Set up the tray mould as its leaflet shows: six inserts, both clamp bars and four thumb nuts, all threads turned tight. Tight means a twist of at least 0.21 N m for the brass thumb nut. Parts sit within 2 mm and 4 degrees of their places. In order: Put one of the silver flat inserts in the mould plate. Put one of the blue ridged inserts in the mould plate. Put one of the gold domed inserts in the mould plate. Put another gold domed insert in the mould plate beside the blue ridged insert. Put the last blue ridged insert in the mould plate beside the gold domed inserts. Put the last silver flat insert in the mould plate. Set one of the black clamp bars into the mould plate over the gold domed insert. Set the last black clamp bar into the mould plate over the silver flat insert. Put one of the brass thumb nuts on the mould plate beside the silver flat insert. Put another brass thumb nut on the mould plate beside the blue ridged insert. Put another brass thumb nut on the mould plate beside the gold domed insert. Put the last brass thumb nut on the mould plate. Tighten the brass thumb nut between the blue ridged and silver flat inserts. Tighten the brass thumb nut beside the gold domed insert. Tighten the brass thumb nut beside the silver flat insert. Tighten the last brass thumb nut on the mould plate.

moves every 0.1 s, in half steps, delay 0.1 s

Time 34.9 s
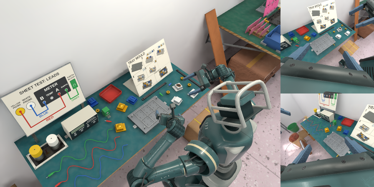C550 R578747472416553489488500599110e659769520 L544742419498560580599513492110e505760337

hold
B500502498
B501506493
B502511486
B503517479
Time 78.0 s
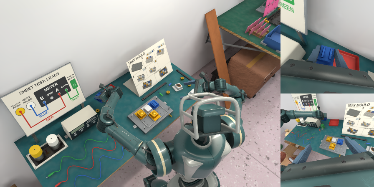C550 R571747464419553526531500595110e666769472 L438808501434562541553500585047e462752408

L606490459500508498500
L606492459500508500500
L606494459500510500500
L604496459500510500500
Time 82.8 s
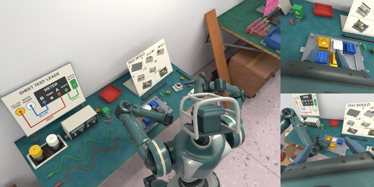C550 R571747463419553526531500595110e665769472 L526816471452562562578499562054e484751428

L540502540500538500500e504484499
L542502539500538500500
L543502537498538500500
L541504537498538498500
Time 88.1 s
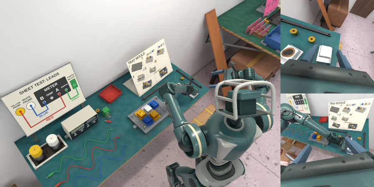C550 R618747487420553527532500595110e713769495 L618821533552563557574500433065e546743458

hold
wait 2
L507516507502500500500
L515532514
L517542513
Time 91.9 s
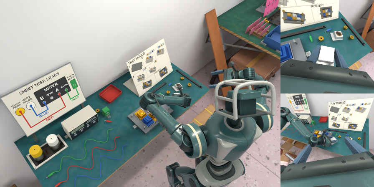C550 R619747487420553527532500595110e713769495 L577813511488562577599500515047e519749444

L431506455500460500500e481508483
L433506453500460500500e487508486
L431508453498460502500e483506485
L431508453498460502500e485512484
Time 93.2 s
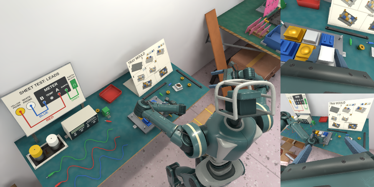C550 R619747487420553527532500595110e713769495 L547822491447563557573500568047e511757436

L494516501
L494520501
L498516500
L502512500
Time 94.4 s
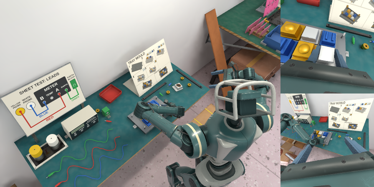C550 R619747487420553527532500595110e713769495 L546828491447562558573499568047e511761436

hold
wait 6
R503516516500504500460 L500500500500500500510
R506536535500506500460 L500500500500500500507
R510556557500510498460
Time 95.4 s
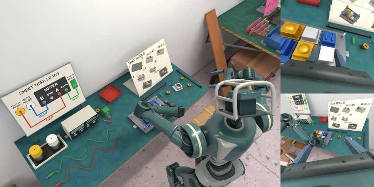C550 R619748488420553527533500595110e713770495 L546828491447562558573499568047e511761436

R513568571500514498460 L500496500
R514576577500516498460 L500482500
R514578577500516500460 L498464498
R515576574500516500462 L493450495500502500500
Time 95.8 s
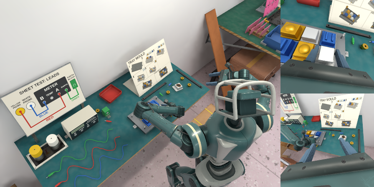C550 R621761502423554534541500591074e722778487 L546826491447562558573499568054e511760436

R515574572500514498500 L482444491500506500500
R513572571500514498500 L456452481500516502500
R512574569500514498500 L432462472502526502500e436464381
R512574567500514498500 L420470463502530500500e434474345
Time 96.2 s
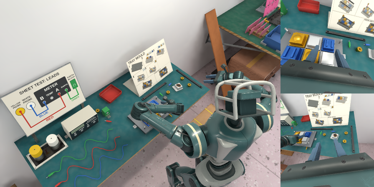C550 R624777518428555542550501586038e727785481 L542816489450562561577500564054e505753427

R512572565500514498500 L422474461504532499500e448504322
R512572565500514498500 L422478463504532501500e463536303
R511570563500514498500 L420480463504532501500e490544307
R511570561500512500500 L416482462502532502500
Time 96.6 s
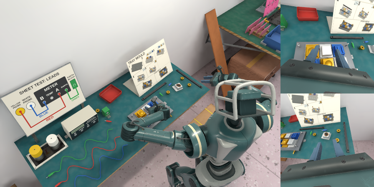C550 R626793533433556548559500581036e727790478 L524810482465560572590499544054e494754391

R513568559500512500500 L416486462504532501500
R513566559500512498500 L418488464504530501500
R510566557500512498500 L423490465504530501500
R510566557502512498500 L438490470504524501500
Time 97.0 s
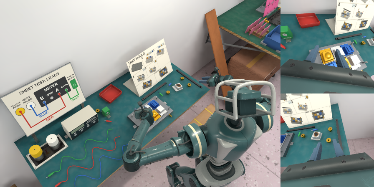C550 R629807545438557554565501576036e724795477 L506807473481559579597500523054e499761358

R510566555500512498500 L453492478504516501500
R508556547500510500500 L476496490502510502500
R507544537500508500500 L491500497
R506524521 L500500500
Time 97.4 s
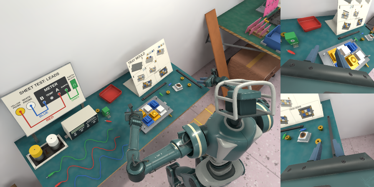C550 R631821557442557558571500570036e719800477 L496805468492557582599500510054e503762349

hold
hold
R500500500 L500500500
hold
R490508512
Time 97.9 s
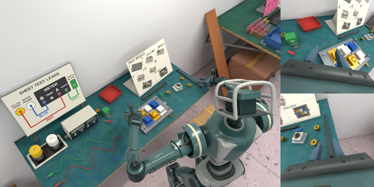C550 R632824560444558559573500569036e718801477 L496805468492557582600500510054e503762349

R478516526502502500500
R468524538
R465528543
R469528540500502500500
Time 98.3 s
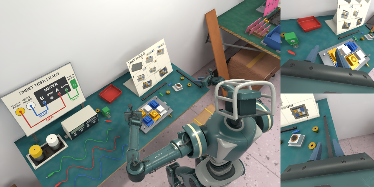C550 R628827565444557560573500568036e712803480 L496805468492557582600500510054e503762349

R471528532
R478526524
R483520519
R490514512
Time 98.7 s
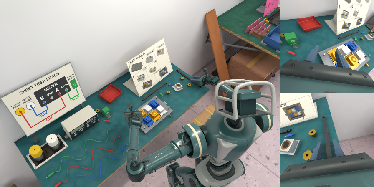C550 R622833572445557560574500568036e702805483 L496805468492557582600500510054e503762349

hold
hold
hold
R500500500500500500464
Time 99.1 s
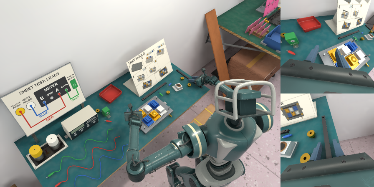C550 R620835573445557560574500568036e700805484 L496805468492557582600500510054e503762349

hold
hold
hold
hold
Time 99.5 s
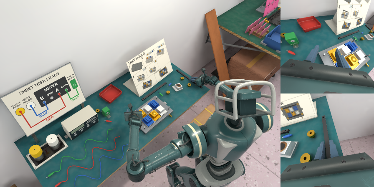C550 R620835573445557560574500568016e700805484 L496805468492557582600500510054e503762349

hold
R502498500
R502480500
R500460500
R496436499502498500500
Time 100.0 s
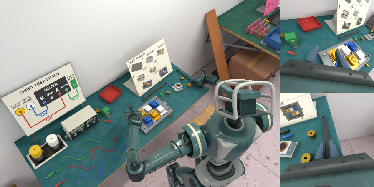C550 R620833573445558560574500567015e701805484 L496806468492557582600500510054e503762349

R492432489502494500500
R474436468502486502500
R453450443500474502500
R440462427500466502500
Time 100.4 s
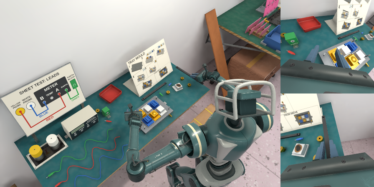C550 R616820568441558556568500573015e702801486 L496805468492557582600500510054e503762349

R437474422500462500500
R436482416500462500500
R434480416500462502500
R434480416500462502500
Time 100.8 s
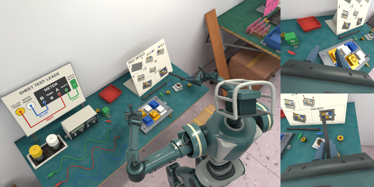C550 R603815552428558538546500589015e702800487 L496805468492557582600500510054e503762349

R437480418500462502500
R436484416500460500500
R438486416500460500500
R438488416500462500500
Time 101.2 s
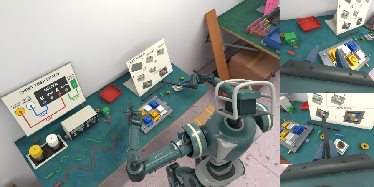C550 R589811534420558515518499598015e697800489 L496805468492557582600500510054e503762349

R438490416500462502500
R441490417498462502500
R442492417498462500500
R441494417500462500500
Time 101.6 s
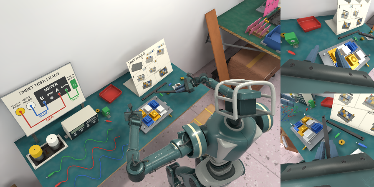C550 R576809516419558492490500599015e688800491 L496805468492557582600500510054e503762349

R441496417500462500500
R442498417500462500500
R444498416500462502500
R444500416500462502500
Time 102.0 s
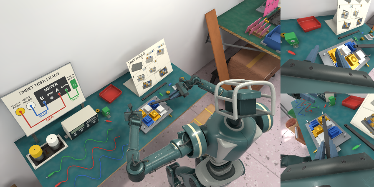C550 R563809498425558469462500592015e674799492 L496805468492557582600500510054e503762349

R443500419500462500500
R447506422500464500500
R453512429500468500500
R467526451500478500500
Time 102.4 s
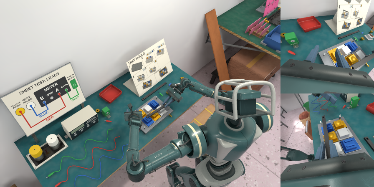C550 R552810481436558450438500578015e659797491 L496805468492557582600500510054e503762349

R483532475498488502500
R496526491
R500508498
R500500500500500500500
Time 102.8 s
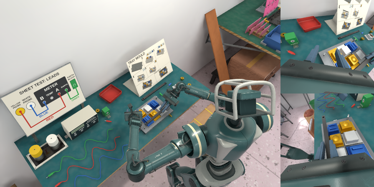C550 R548816476440558444432500573015e652799487 L496805468492557582600500510054e503762349

R500498502
hold
hold
hold
R500506498498500502500
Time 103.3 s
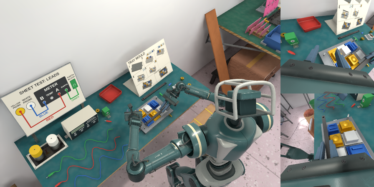C550 R548816476441558444432500573015e652798487 L496805468492557582600500510054e503762349

R498514498497500505500
R498518498
R498516498496502503500
R500514498
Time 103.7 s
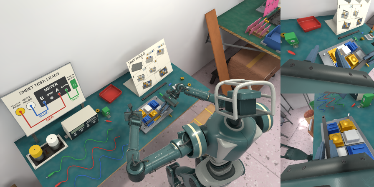C550 R548819476439556444432500573015e652800486 L496805468492557582600500510054e503762349

R502512500
R500510500
R500508500
hold
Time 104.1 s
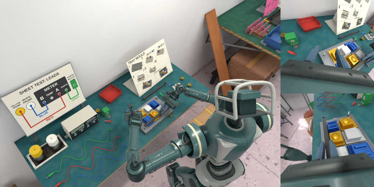C550 R548821476439555444432500574015e652802485 L496805468492557582600500510054e503762349

hold
R500498500
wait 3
R500500500500500500513
hold
hold
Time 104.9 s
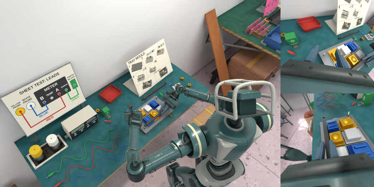C550 R548821476439555443432500574016e652802485 L496805468492557582600500510054e503762349

hold
R503498504
R510488508500500502500
R520484519498500502500
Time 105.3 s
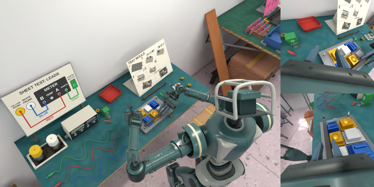C550 R548821476439555443432500574028e652802486 L496805468492557582600500510054e503762349

R534490531496500503500
R544498539495500505500
R546500543495500505500
R544502543495500505500
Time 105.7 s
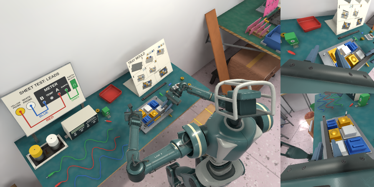C550 R554819482437552443432500574028e658802487 L496805468492557582600500510054e503762349

R539508538
R532516529496500503500
R517522515
R505524503
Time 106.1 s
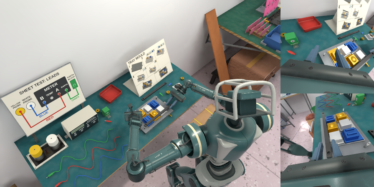C550 R563820490435549441432500574028e664803488 L496805468492557582600500510054e503762349

hold
hold
R500500500
hold
R500500500500500500471
